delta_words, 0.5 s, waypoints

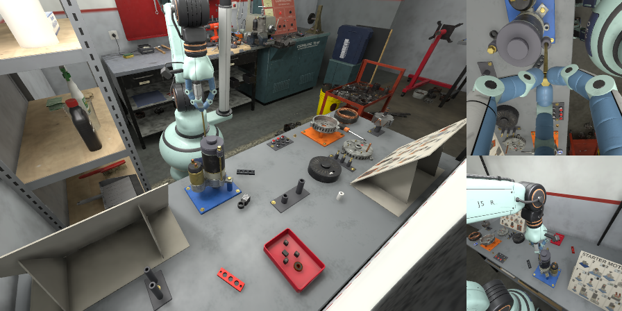R -103 302 600, -1 100 -2, -1 2 100, 5, tips 0 -9 146, 10 6 146, -9 5 146. Base. Camera 658, -1 65 76, 100 1 0

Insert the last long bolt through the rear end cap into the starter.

R right 1 down 71 away 1 close 5t501510495i485493491m514492491
